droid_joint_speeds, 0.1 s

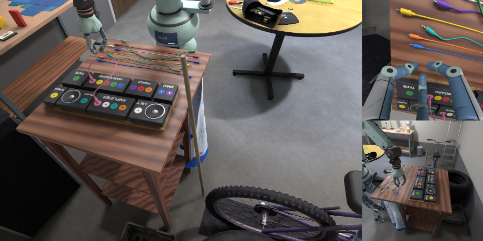R joints 17 23 96 0 49 -86, 485 -163 959, 5 -7 -100, 35 94 -5, 20, tips 0 -18 146, 16 9 147, -15 9 146. Torso joints 245. Base. Camera 1195 456 1478, -60 -21 -77, -27 96 -5

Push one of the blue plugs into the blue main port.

[-0.22, 0.10, 0.23, -0.81, -0.16, 0.30, 0.85, 0.000, 0.000, 0.000, 0.000, 0.000, 0.000, 0.000, 0.000, 0.000, 0.000, 0.000, 0.000, 0.00]
